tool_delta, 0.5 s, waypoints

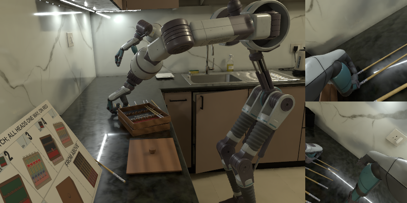R -164 218 1690, 0 100 0, -98 0 -18, 119, tips 21 -14 152, 30 130 154, 6 130 154. L -219 470 1399, 0 100 0, 98 0 22, 0, tips 24 -48 133, 27 -68 135, 9 -54 86. Base. Camera 1284, -1 28 96, 100 4 0

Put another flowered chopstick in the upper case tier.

R500500500i500500500m500500500 L494503448500516499501t501497499i501503498m500499495 B500500500
